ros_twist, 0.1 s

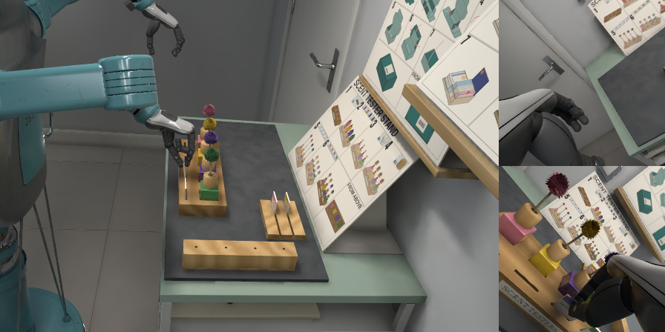R 487 -34 84, 22 -20 -96, 97 -9 24, 0, tips 15 41 124, 16 54 125, 6 45 63. L 423 372 213, -1 0 -100, -99 -17 1, 50, tips 15 -14 124, 24 -79 125, 6 -79 125. Base. Camera 438 -1062 715, 17 84 -52, 98 -12 13

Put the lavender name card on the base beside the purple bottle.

right_twist: {linear: {x: 0.000, y: 0.000, z: 0.000}, angular: {x: 0.00, y: 0.00, z: 0.00}}
right_gripper: {position: 0.000}
right_thumb: {thumb_x: 0.000, thumb_y: 0.000, thumb_z: 0.000}
right_index: {index_x: 0.000, index_y: 0.000, index_z: 0.000}
right_middle: {middle_x: 0.000, middle_y: 0.000, middle_z: 0.000}
left_twist: {linear: {x: 0.000, y: 0.000, z: 0.000}, angular: {x: 0.00, y: 0.00, z: 0.00}}
left_gripper: {position: 0.050}
left_thumb: {thumb_x: 0.000, thumb_y: 0.000, thumb_z: 0.000}
left_index: {index_x: 0.000, index_y: 0.000, index_z: 0.000}
left_middle: {middle_x: 0.000, middle_y: 0.000, middle_z: 0.000}
cmd_vel: {linear: {x: 0.000, y: 0.000}, angular: {z: 0.00}}
